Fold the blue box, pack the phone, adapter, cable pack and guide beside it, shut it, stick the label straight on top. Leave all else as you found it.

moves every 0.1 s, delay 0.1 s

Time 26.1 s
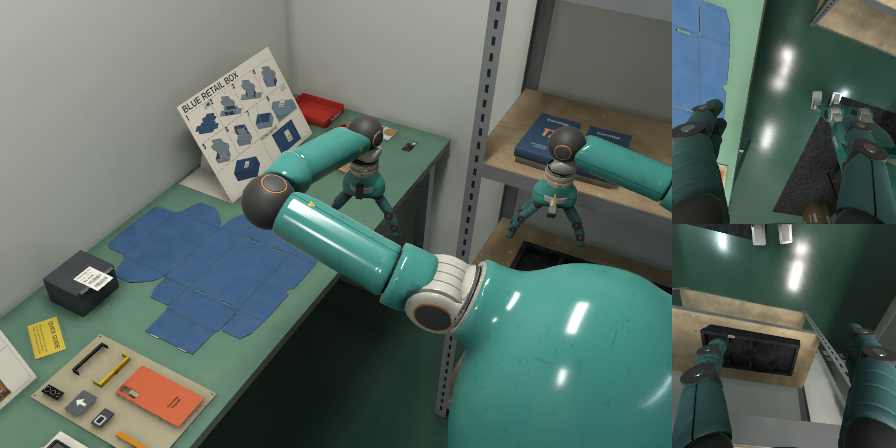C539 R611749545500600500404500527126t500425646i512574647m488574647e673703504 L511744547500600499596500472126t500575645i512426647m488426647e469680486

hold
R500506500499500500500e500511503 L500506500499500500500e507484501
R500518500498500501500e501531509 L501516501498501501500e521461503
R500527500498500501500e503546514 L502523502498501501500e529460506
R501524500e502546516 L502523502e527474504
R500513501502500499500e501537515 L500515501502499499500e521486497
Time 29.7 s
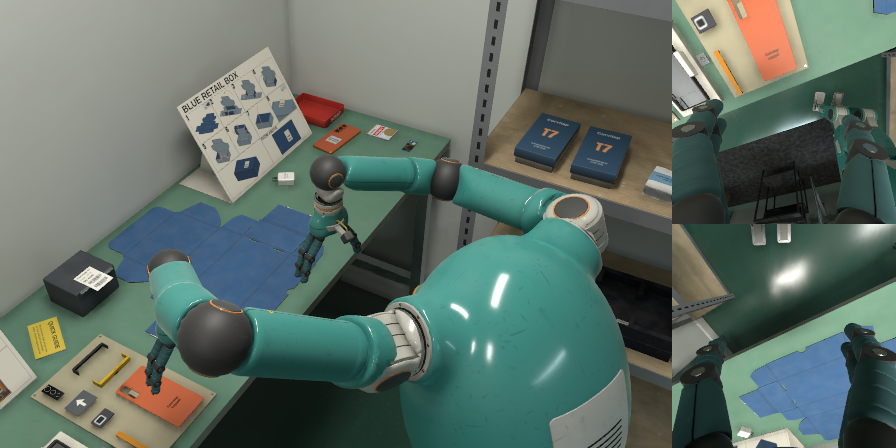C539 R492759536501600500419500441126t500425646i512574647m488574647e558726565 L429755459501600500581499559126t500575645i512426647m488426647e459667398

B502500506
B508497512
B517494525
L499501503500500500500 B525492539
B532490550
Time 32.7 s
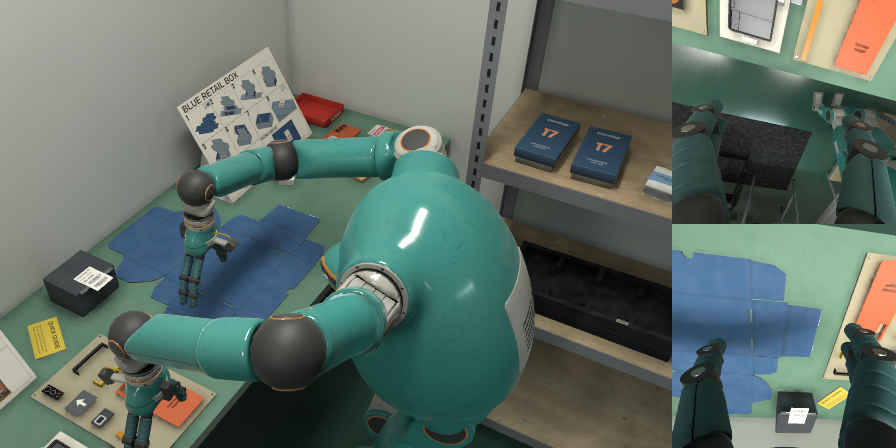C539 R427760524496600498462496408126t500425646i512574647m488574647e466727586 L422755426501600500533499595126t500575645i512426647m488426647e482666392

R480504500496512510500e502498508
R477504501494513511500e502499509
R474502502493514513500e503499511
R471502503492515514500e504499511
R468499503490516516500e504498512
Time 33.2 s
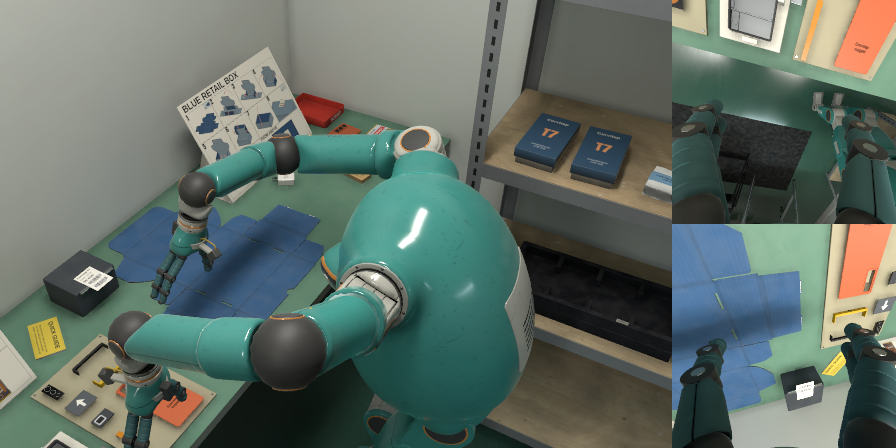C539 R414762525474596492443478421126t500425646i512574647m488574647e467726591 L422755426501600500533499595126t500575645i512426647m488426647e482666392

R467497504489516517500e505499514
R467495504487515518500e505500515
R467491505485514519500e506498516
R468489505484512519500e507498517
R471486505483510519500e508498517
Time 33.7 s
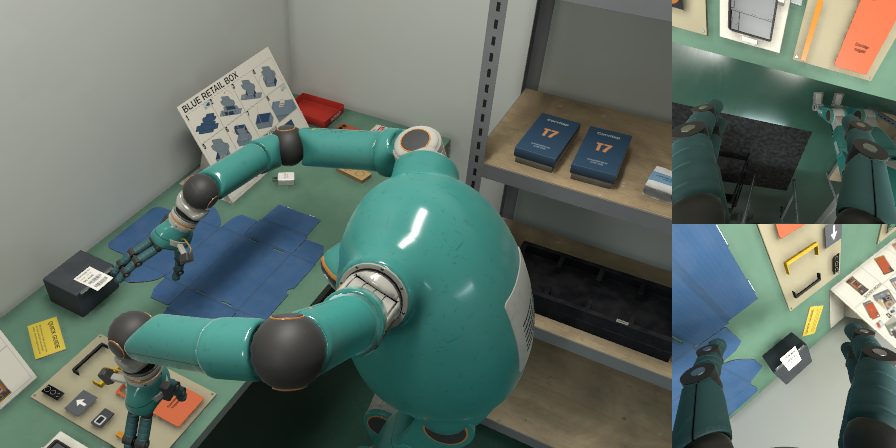C539 R394759527441579482437441449126t500425646i512574647m488574647e469725598 L422755426501600500533499595126t500575645i512426647m488426647e482666392

R475484503481507518500e509498518
R481483501480503517500e510497519
R487483500479500516500e511498519
R493483498479496514500e511498519
R501485496480492511500e512497519
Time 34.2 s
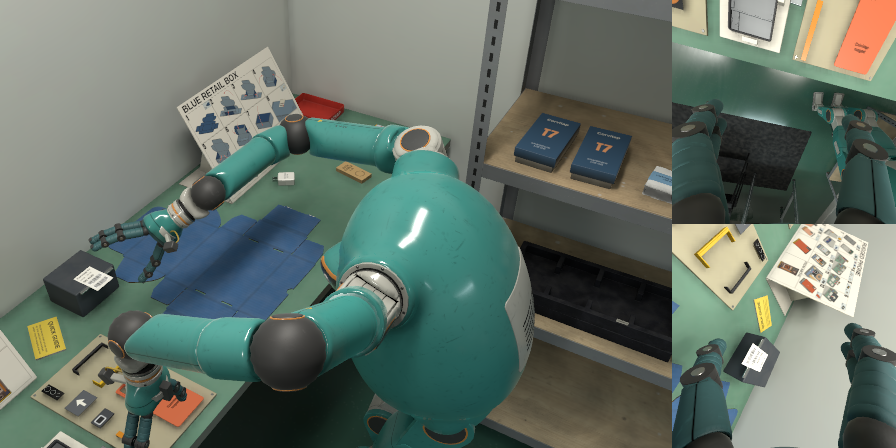C539 R383749527419546464457411482126t500425646i512574647m488574647e474723608 L422755426501600500533499595126t500575645i512426647m488426647e482666392

R507484496481489510500e513496519
R511475498484486512500e514495520
R514468502490483515500e515495520
R518464505495481517500e516494520
R523468506500479516500
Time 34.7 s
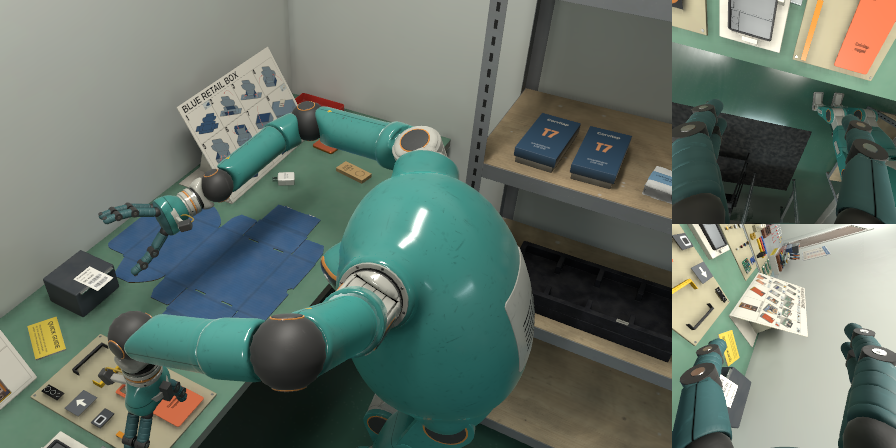C539 R388734526425513435482402500126t500425646i512574647m488574647e481720618 L422755426501600500533499595126t500575645i512426647m488426647e482667392

R529481508505478513500
R533491510509478510500e518493518
R536503514513478506500e518494516
R536516519517480502500e518494515
R534524526520483500500e518493514
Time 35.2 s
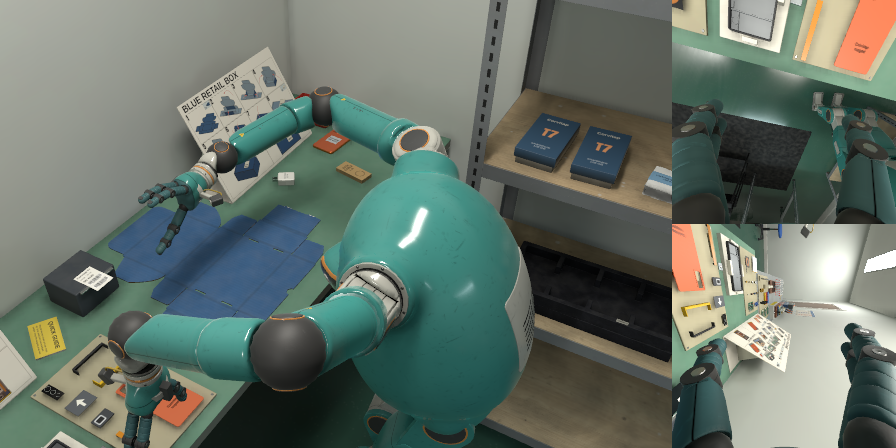C539 R406728531454514412504402482126t500425646i512574647m488574647e491716628 L422755426501600500533499595126t500575645i512426647m488426647e482666392

R532531532522486497500e517493513
R529533539524488494500e517492512
R526535545526491492500e516493511
R523534551527495491500e516492510
R522532555527498490500e516492509
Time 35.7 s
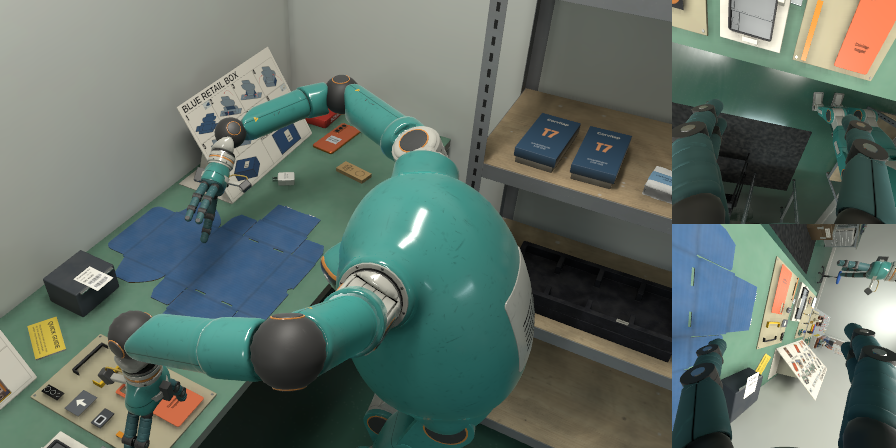C539 R423748552476556420503418442126t500425646i512574647m488574647e501712636 L422755426501600500533499595126t500575645i512426647m488426647e482666392

R520526557526500490500e515492507
R519523558525502490500e513493506
R517518558524504491500e513494506
R516514555522506492500e511495505
R515508551520507492500e510494504
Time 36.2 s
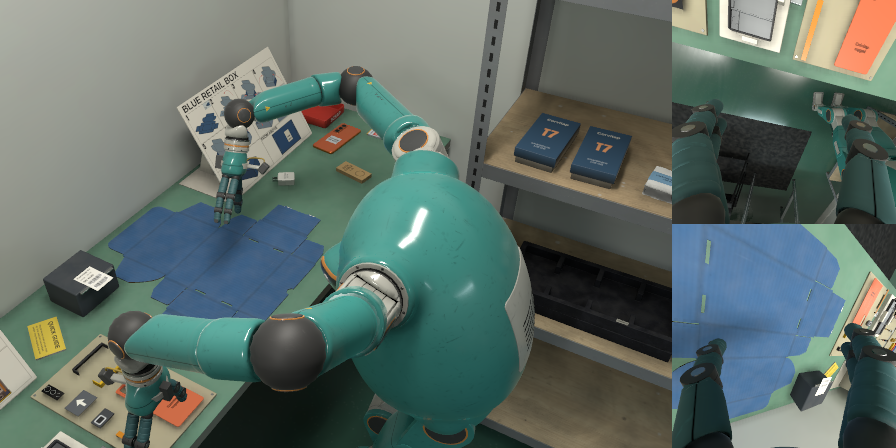C539 R434762585487589456488454412126t500425646i512574647m488574647e510709640 L422755426501600500533499595126t500575645i512426647m488426647e482667392

R515505546519507493500e509495503
R513503541517506494500e508496503
R511501535514505495500e506496502
R509500528511505496500e505498502
R508498522508504497500e506498502
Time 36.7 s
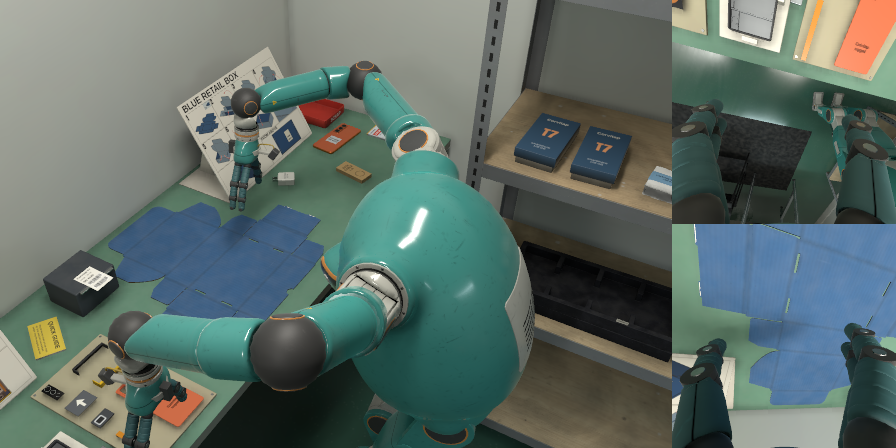C539 R441764609494599486474485405126t500425646i512574647m488574647e515706642 L422755426501600500533499595126t500575645i512426647m488426647e482667392

R506499515506503498500
R502498508504502499500
R501500502
hold
R500500500
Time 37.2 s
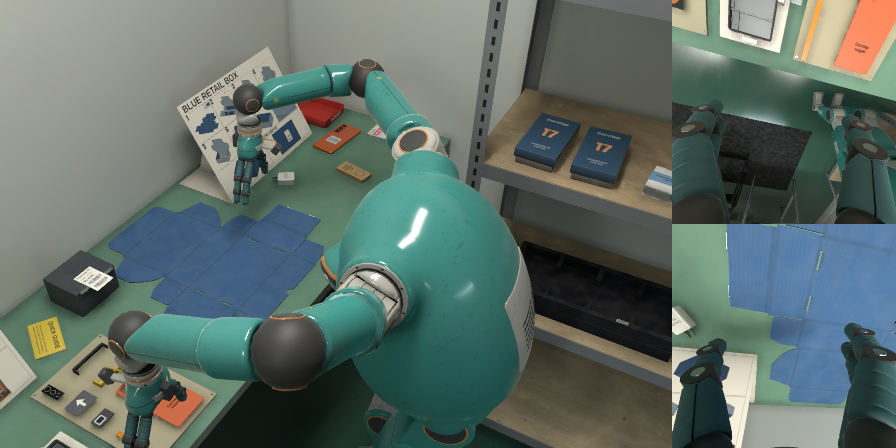C539 R443764615496600494469493405126t500425646i512574647m488574647e516705643 L422755426501600500533499595126t500575645i512426647m488426647e482666392

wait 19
R498501501t500504500i500496500m500496500 L497501512t500496500i500504500m500504500
R497502502t500512500i500488500m500488500 L494503523500501500500t500488500i500512500m500512500
R496503502 L494504524t500488500i500512500m500512500
R497503502t500510499i500489499m500489499 L495502521501501500500t500490500i500511500m500511500
R498502502t500507499i500489499m500489499 L496502519501501500500t500493500i500511500m500511500
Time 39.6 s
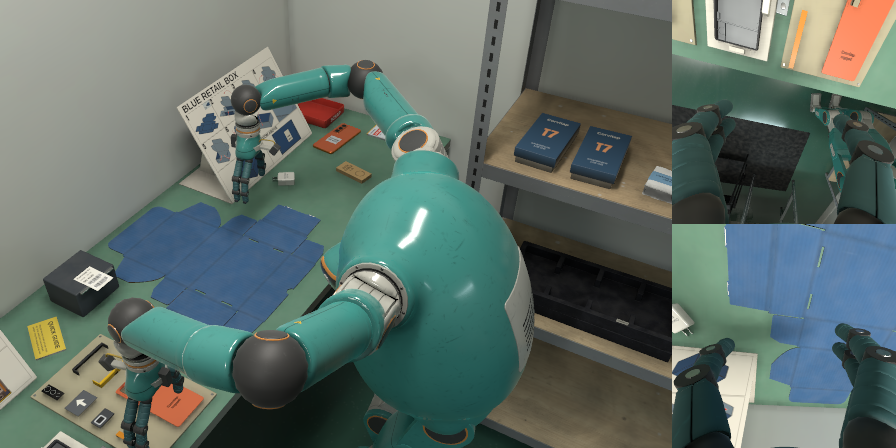C539 R442765615497600494469493405110t500436646i512563647m488563647e515706643 L420756434501600500534499594109t500564646i512437647m488437647e476673390

R498502502t500506500i500489500m500489500 L496502518t500494500i500511500m500511500
R497502502t500506500i500488500m500488500 L495503519t500494500i500511500m500511500e472577484
R496503502t500506500i500487497m500487497 L493504525501501500500t500494499i500511499m500511499e464582496
R495504502t500507500i500488494m500488494 L491504534t500493499i500511495m500511495
R495505503t500508500i500487488m500487488 L490504540500502500500t500492500i500512491m500512491
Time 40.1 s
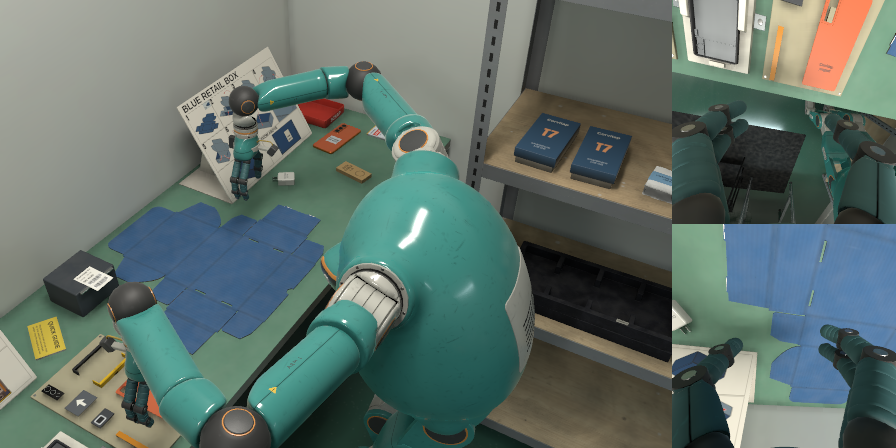C539 R440766616496600494469493405083t500445645i512545645m488545645e514707642 L417757447501600502535498594084t500554646i512453646m488453646e463703385

R496506503t500509500i500487487m500487487 L490504544500503500500t500492500i500514485m500514485e461530531
R496507503t500509496i500489490m500489490 L489505546t500491497i500512488m500512488e464513533
R496507502t500510492i500490494m500490494 L489505546501502500500t500491493i500510492m500510492e467506536
R496507502t500510489i500498498m500498498 L489505547501502500500t500491489i500508497m500508497e471505535
R496508502t500512487i500495499m500495499 L489505547501502500500t500488486i500505499m500505499e473504537
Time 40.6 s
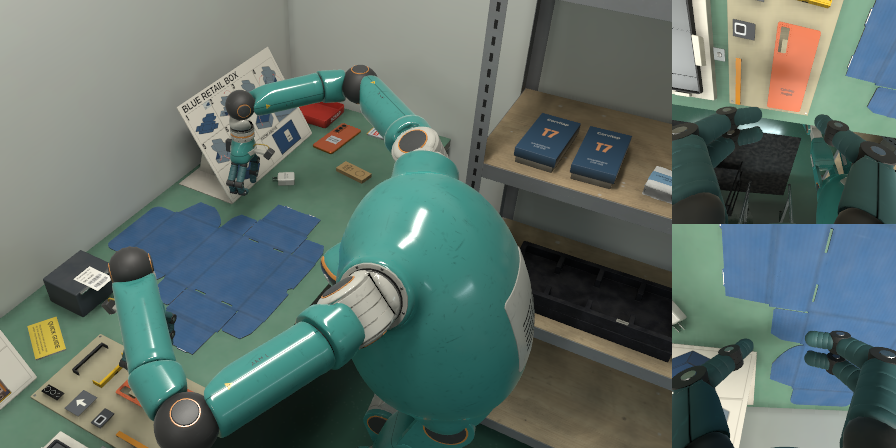C539 R438769618497600494469493405051t500459641i512527631m488527631e512709642 L411760471502600502539497592052t500541641i512472631m488472631e442717402

R497509502t500510491i500497500m500497500 L489505546501502500500t500489490e476505538
R497508502t500508495 L489505546501502500500t500491494e479500538
R498508501t500506498 L489505546501502500500t500494498i500501500m500501500e481499539
R499510501t500497503i500498499m500498499 L489505546502502500500t500503504i500502500m500502500
R498509501t500503500i500500501m500500501 L490505546502503500500t500496500i500507497m500507497
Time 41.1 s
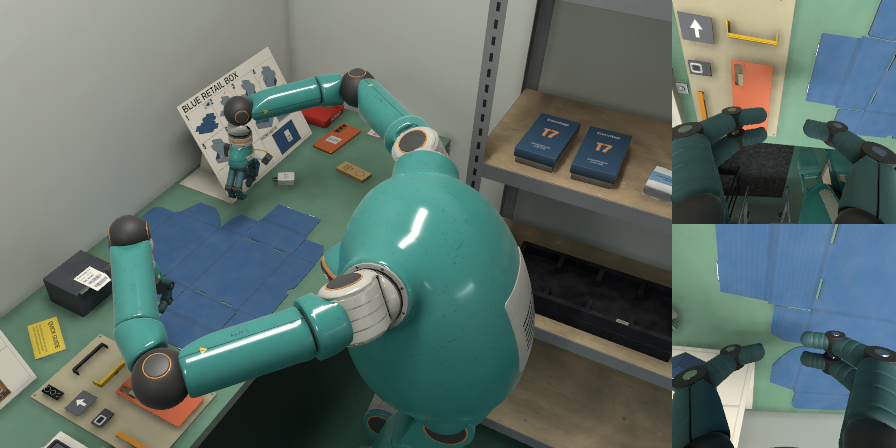C539 R436774619497600494469493405034t500473629i512524630m488524630e511711641 L405763497503600503542496590035t500527629i512476630m488476630e429718424

R498507500i500501500m500501500 L489504546t500497500i500500501m500500501
R499509500i500501500m500501500 L489505546501502500500i500499501m500499501
R499509501 L489505546501502500500
R499509501 L489505546501502501500i500498500m500498500
R500509500 L489505546501502501500
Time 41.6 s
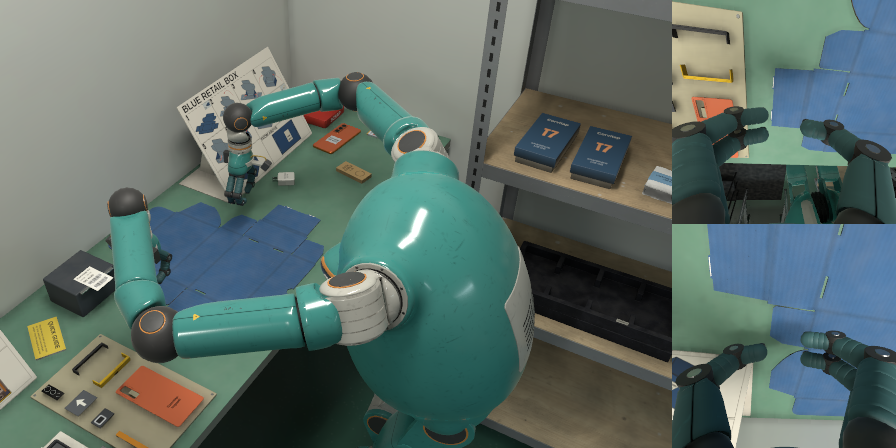C539 R435779619497600494469493405033t500475630i512524630m488524630e510713641 L399766522504600505546494588031t500525630i512477631m488477631e423721449

R500509500 L490509545501503500500
R500508500 L490515543501503500500
R500509500 L492524537
R500509499 L494534528
R500508499 L496537517501500501500
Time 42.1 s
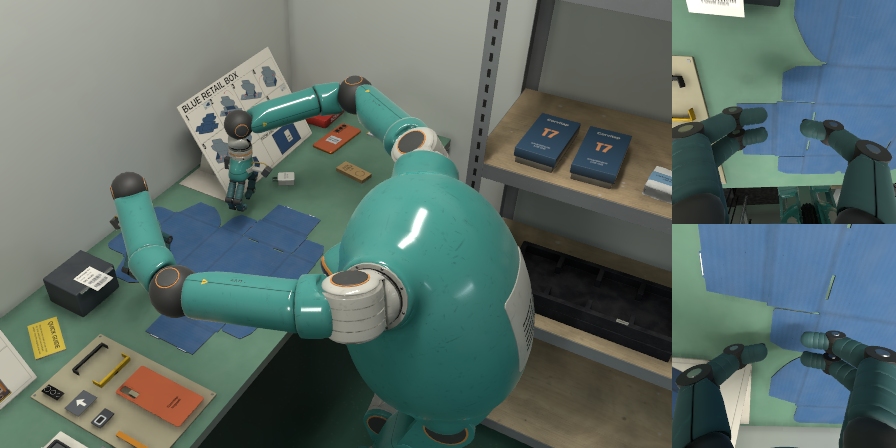C539 R435784619497600494469493405032t500475630i512524630m488524630e510715640 L394774545504600505550493587032t500525630i512476631m488476631e425721474

R499506500 L498531507
R499503500 L499520501
R500501500
L500502500
hold
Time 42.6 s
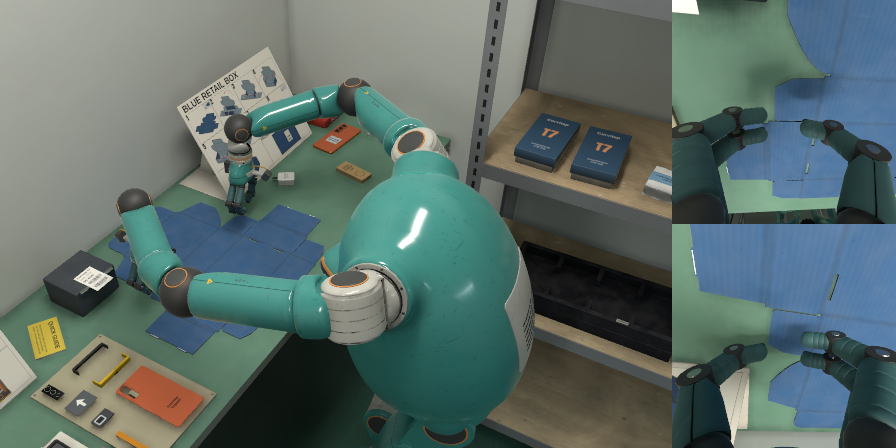C539 R435786619496600494469493405032t500475630i512524630m488524630e509717640 L393786548503600506550493586032t500525630i512476631m488476631e428727480

hold
hold
R501508500 L501509501
R501517500 L502519503500501500500
R501524500 L501527503
R501525500 L500528502
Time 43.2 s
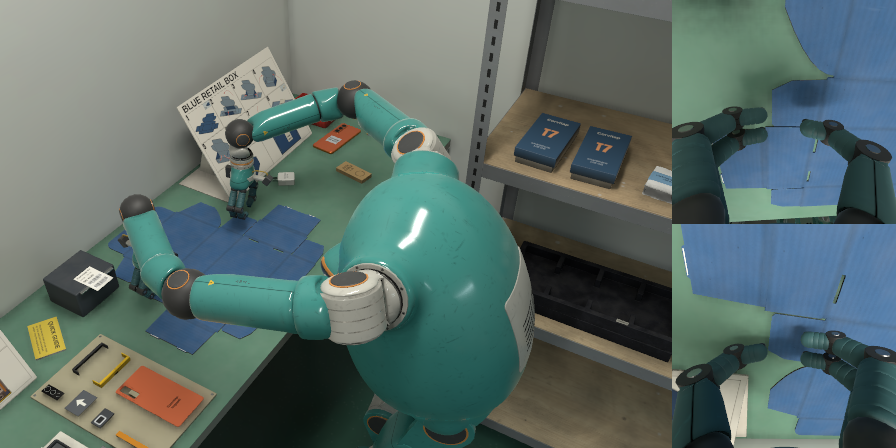C539 R435791619497600494469493405032t500475630i512524630m488524630e509718640 L393792549503600506550493586032t500525630i512476631m488476631e429729481

R501522500 L501524500
R500515500 L500516500
R500507500 L500508500
R500503500
Ri500500501m500500501 Lt500501500
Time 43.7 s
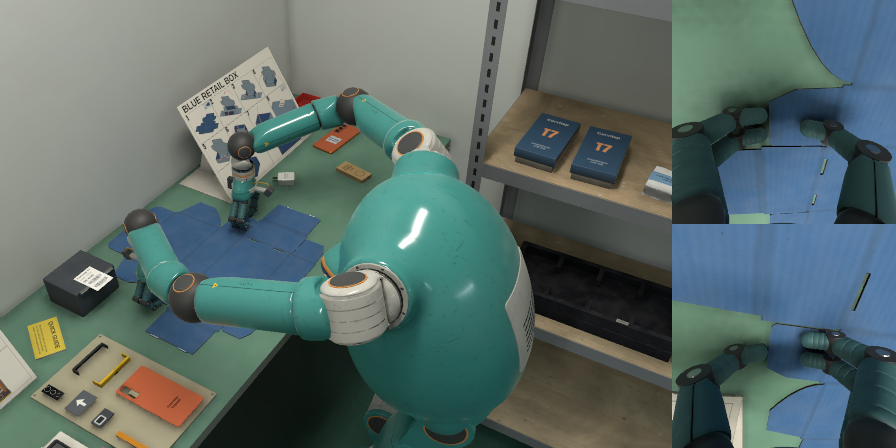C539 R435799619496600494469493405032t500475629i512524630m488524630e509723639 L393800549503600506550493586031t500524629i512476630m488476630e431733483

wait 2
R499503498 L501503502m500500501
R498504496 L502503504t500501501
R497504495i500501502 L504503506
R496503494m500502502 L504502507i500501501m500501501
R496499494 L503498505
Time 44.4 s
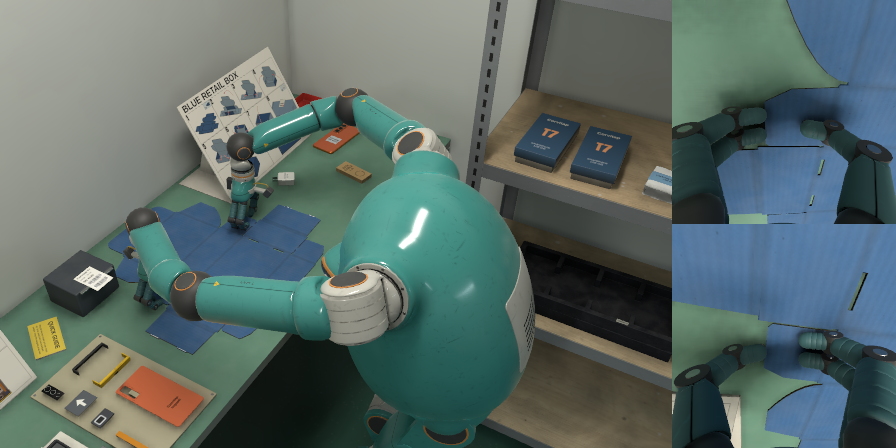C539 R435799618496600494469494405031t500473629i512522629m488522630e508723639 L394800550503600506550494586033t500525629i512475630m488475630e431733484

R497493495t500503500i500504502m500503502 L503493504
R496486495i500504502 L503486505
R496479494t500506499i500501500m500501500 L503479506i500504499m500504499
R494475489498500501500t500507498m500500499 L506475510502500499500i500505498m500505498
R492475485495500503500t500508497i500499499 L509475514505500497500t500499500i500506498m500506498
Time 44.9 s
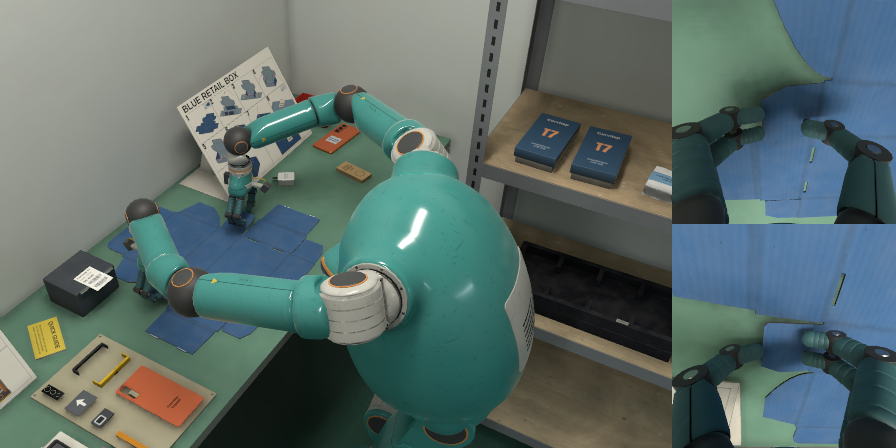C539 R434792617496600494468493405038t500470632i512525632m488525631e508721639 L395794551503600506550493586036t500526630i512473632m488473632e430731484

R489477480491499505500t500509497 L512477519509501494500i500506498
R487483477487499507500t500510497 L514482523512501492500i500507498m500507498
R485495473485499508500t500509498 L517494526514501491500i500507498
R486508472485500508500 L518507528514500491500m500505500
R488515474487500507500 L516516525513500492500m500501502
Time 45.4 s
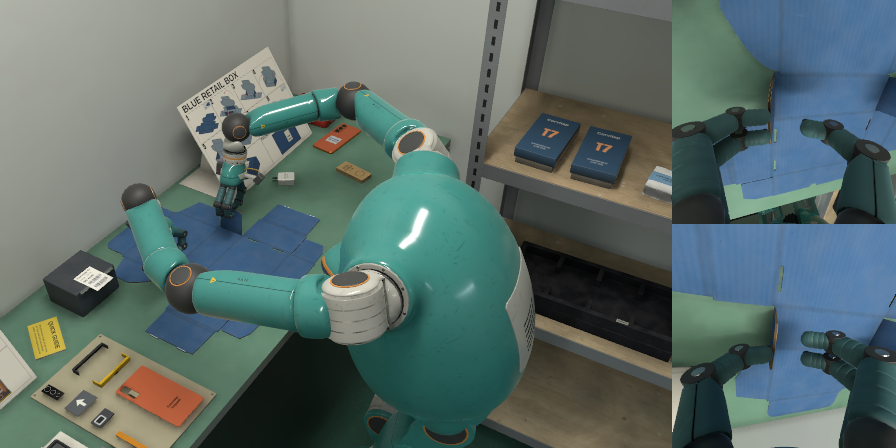C539 R427782606485596475471472409026t500482625i512524631m488524631e508719640 L401783562514596525549472583026t500525630i512482627m488482626e430728483

R488514480489500506500t500498503 L513521520510500493500i500495505m500495506
R489513483t500497503 L509513518507500497500i500495503m500496503
R492516486498500502500t500496503 L509516514503500499500m500496502
R495519490t500496502 L506519510m500496501
R496518494t500496501 L503518506i500498500m500496501
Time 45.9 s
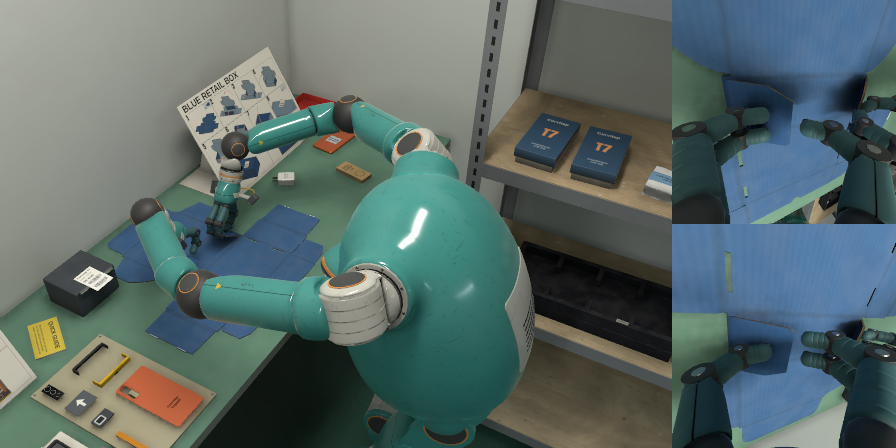C539 R422791595478591464473459413029t500479629i512524631m488524631e507727638 L407792572521591536546458578029t500525630i512478631m488478631e433735487

R498511497t500496501 L502511503
Rt500496501 Lm500497501
R500504500t500496501
R501503501t500496501 L500501500m500497501
R502495503 L498493498
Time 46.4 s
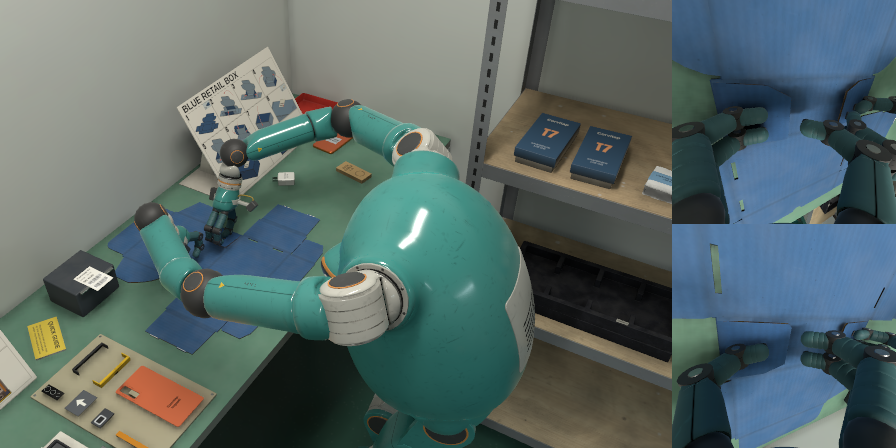C539 R421794594478591464473459413031t500476629i512524631m488524631e505729636 L408796573521591536546458578031t500525630i512476631m488477631e435737489

R504486506t500496501 L496484495
R506478510502500499500 L494477490498500501500e494492492
R509478515505500496500 L492478485495500503500m500499500
R511484520509500494500t500501500 L488484480491500506500m500500499
R514490522511500493500t500502499 L488489477488500507500m500502499
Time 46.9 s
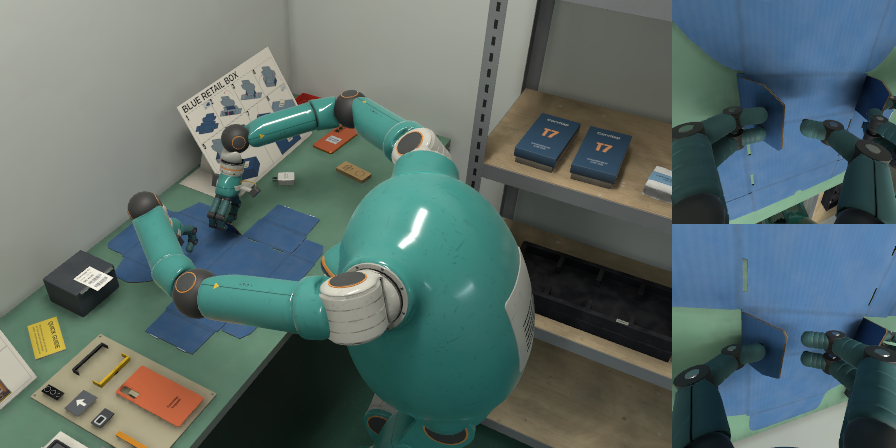C539 R425786600482593469472465411035t500472630i512524631m488524631e507724638 L404787568518593532547464580033t500525630i512476631m488474631e432733486

R518486513510500494500 L498486479489500506500
R522479500508500495500e506479504 L511480481492500505500
R531482493508500495500t500501500 L521483475493500504500
R540489489507500495500 L528490469493500503500
R545499489506500496500 L531499466494500503500
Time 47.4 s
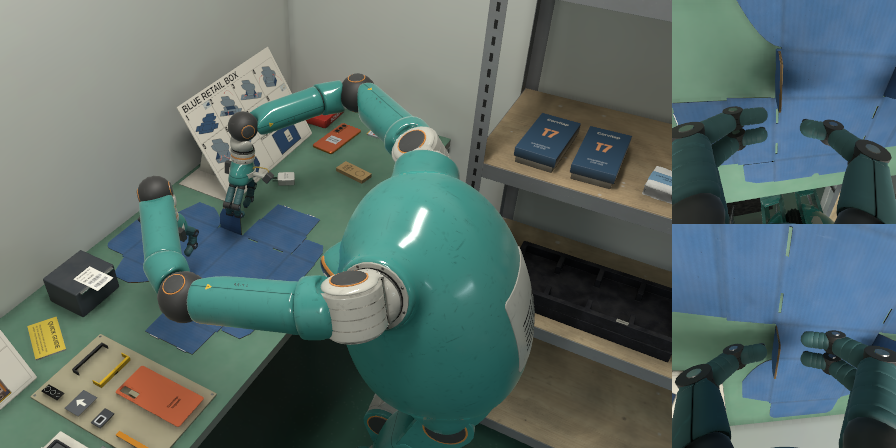C539 R438777603491599486469484406033t500474630i512524631m488524631e511714641 L409779554508599515550483585032t500525630i512476631m488476631e428727477

R545503490505500497500 L531504466495500503500
R545507489503500497500 L532508465495500501500
R545510489503499497500 L532510466496500501500e500513471
R544513489 L531514466
R543516489500500499500 L530517467
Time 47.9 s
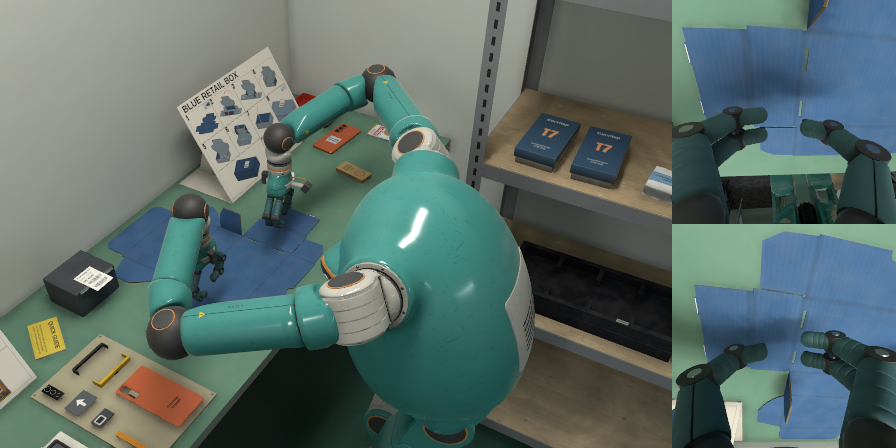C539 R463781597496600494469493405033t500475630i512524631m488524631e524710645 L426782535503600507551493586032t500525630i512476631m488476631e425732459

R540520490 L528521470
R535525491 L525526474
R523529494e507507501 L517530483
R511530497 L508531492
R503525499 L502526497
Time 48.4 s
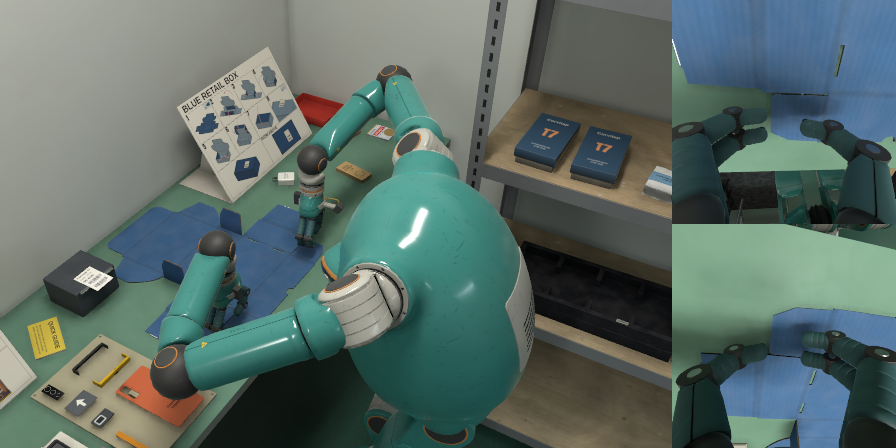C539 R481794593496600494469493405033t500475630i512524631m488524631e533711647 L439795522503600506550493586032t500525630i512476631m488476631e428740445

R500518500 L500518499
R500510500 L500509501
Rm500500501 L500507500
Lt500501501
L500506500
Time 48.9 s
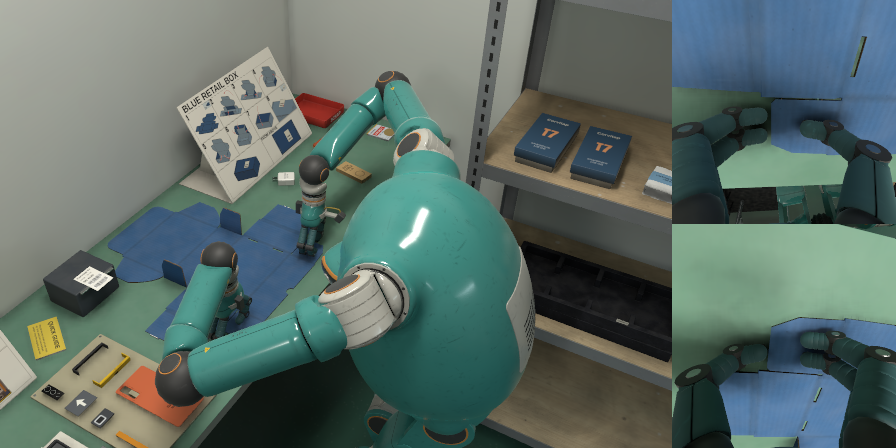C539 R481799592496600494469493405032t500474629i512524629m488524630e533715647 L439800522503600507551493586032t500525629i512476630m488476629e430743444

Lm500500502
R499505498t500501501i500501502 L501505503
R497504495 L503504505i500500502
R496504494i500501503m500501502 L504503507t500501502
R495503494i500503503m500503503 L504503508t500502502m500502502
R496499494 L503499505m500502502
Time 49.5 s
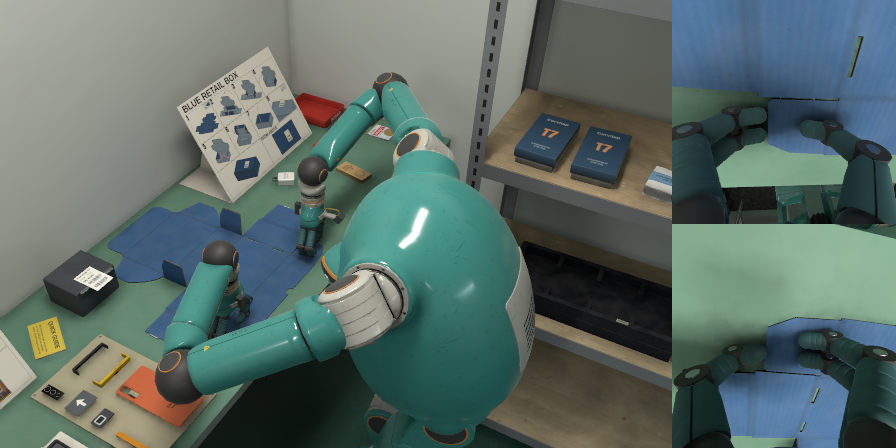C539 R481799592497600494468494405031t500473629i512521629m488522629e531716647 L440800523503600506550494586032t500524629i512475630m488475630e430744445

R496494495t500504501i500505503m500504503 L502494504
R496487495 L503487504i500503500m500504501
R496480494t500507499i500501500m500501500 L504480505t500500499i500504499m500505499
R494476490498499502500t500509497i500499499m500499499 L506476509502500499500t500499499i500506498m500506498
R492475486496499503500t500510496m500499498 L508475514505500497500i500507497m500507497
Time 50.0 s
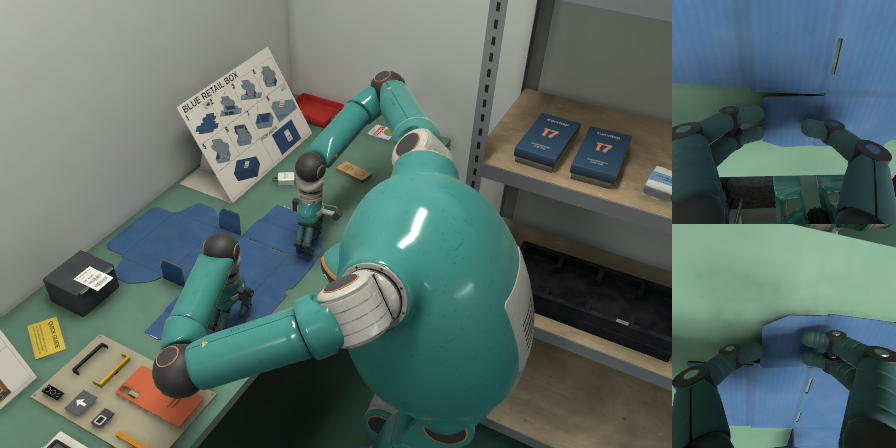C539 R480794590497600494468494405039t500470633i512525632m488525632e530715647 L440795524503600506550494586037t500526630i512472633m488472633e429742447

R488477482491499505500t500512495i500499499 L511477519509500494500m500508497
R486482477487499507500t500512495 L514482523513501492500i500509496m500509497
R484495473485499508500t500512496 L516495527515501491500m500509498
R485507472484499508500e500510500 L517508528514500491500
R488513475486499507500t500500503e498512500 L515516525512500492500
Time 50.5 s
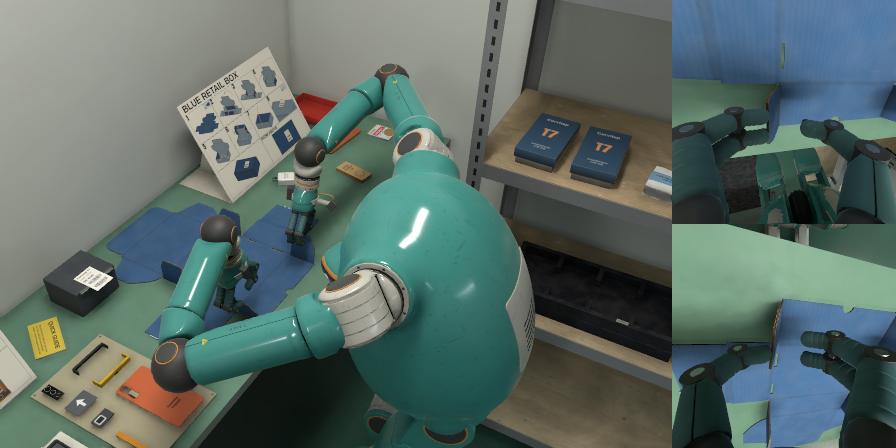C539 R473783580486597479470476408025t500482624i512524631m488524630e532711647 L446783534512597523549474583027t500525629i512481627m488481627e428741448

R488513480489500507500t500498502 L512519520511500494500i500495505m500495505
R490514483t500497503 L510514517508500497500i500495503m500496503
R492517487498500501500t500495503 L508516513i500495502m500495503
R494519491t500495503 L506519510m500495502
R496518494t500495502 L504518507m500495501
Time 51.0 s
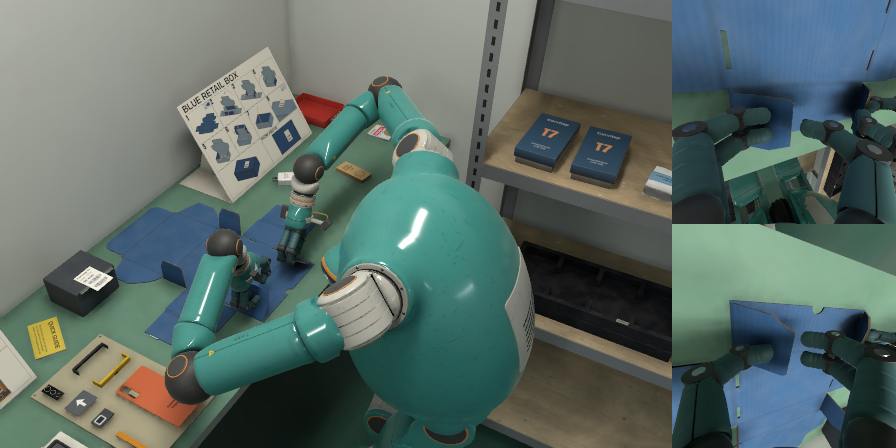C539 R468790569479591464473459413027t500480628i512524631m488524630e528720646 L452791545521591537546458578029t500525630i512478630m488480630e432751450

R499511497t500495502 L502511504m500495501
hold
Rt500496502 Lm500496501
R501502500t500496502 L500501499
R502495502t500495502 L498493497
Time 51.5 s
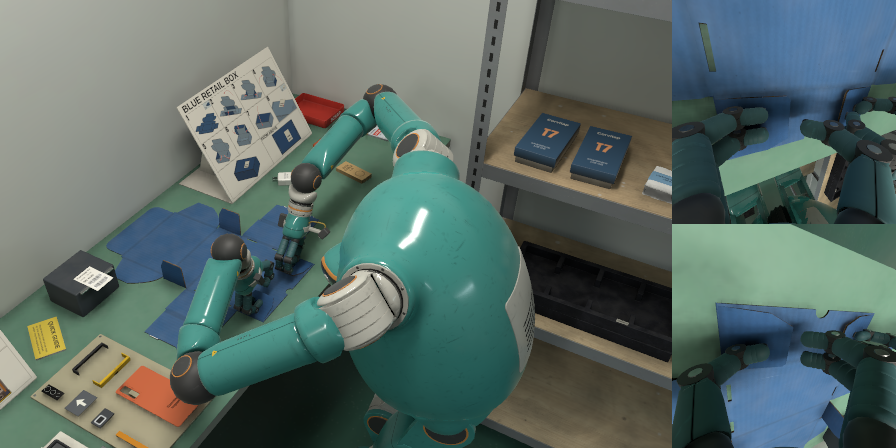C539 R467794568479591464473460412030t500477629i512524631m488524630e525724645 L453796546521591537546458578031t500525629i512477630m488477630e434753452

R504486506 L496484494m500496502
R505478511501500499500 L494478490498500501500
R509478515505500497500 L492479485494500503500m500499501
R512484520509500495500t500501499 L489485480490500505500m500501500
R512489523511500493500t500502499e501482500 L486489479488500506500m500503499
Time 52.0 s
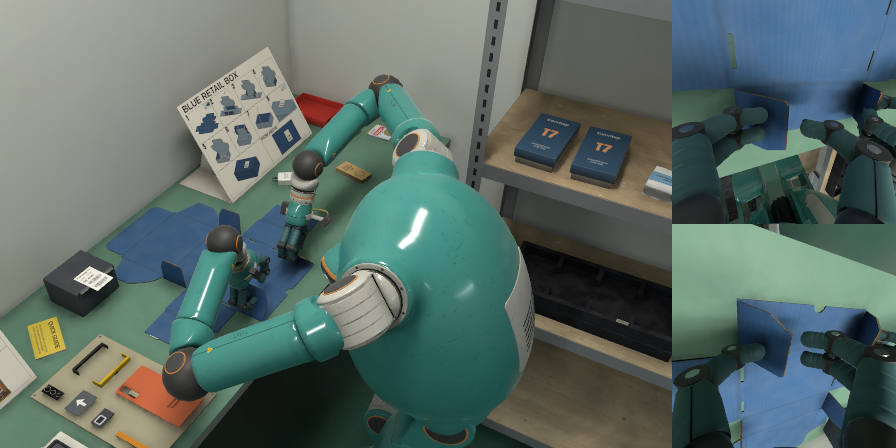C539 R469787572481593467472463411035t500472631i512524631m488524630e529716646 L451788542519593533547462580033t500525629i512476631m488473632e431747450

R502485523511500493500t500503499 L481484487489500506500
R492479523509500494500 L476478494491500505500m500502499
R493482533507500495500 L469483488492500504500
R502491545506500496500 L463491477493500504500
R508499550506500497500 L461498469495500503500
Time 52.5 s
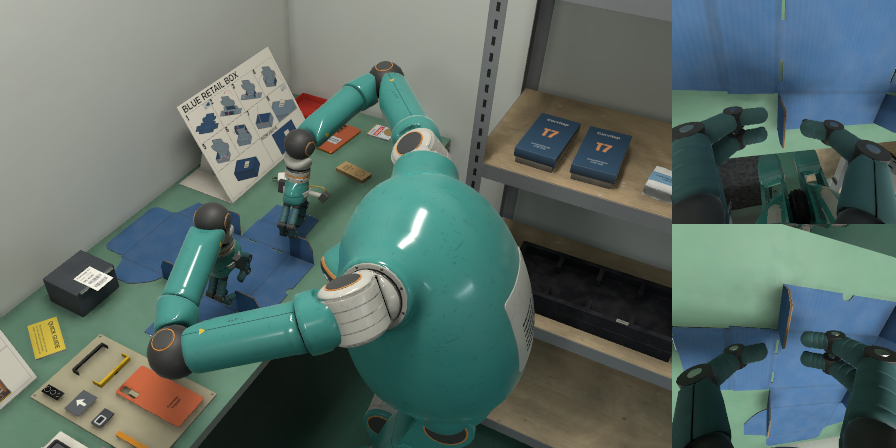C539 R470778587491598485469483406032t500475630i512524631m488524630e530708646 L438779533509598515549483585032t500525629i512476631m488476631e426735452

R510504550505500497500 L461503466496500503500
R508509550504500497500 L460510468496500503500
R503513549504500498500 L459514474496500502500
R495523543 L460523484
R488532535 L463532494
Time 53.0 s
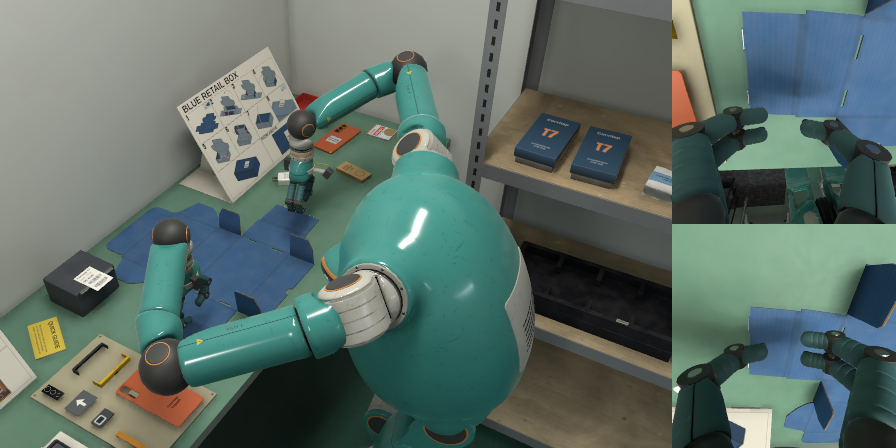C539 R474781615496600493469492405032t500475630i512524631m488524630e543702647 L416782517504600507550492586032t500525629i512476631m488476631e426731440

R490536522e488515501 L476537499
R494535510 L488535500
R498527503 L497527500
R501519500 L500519500
R500509500 L500509501500500501500
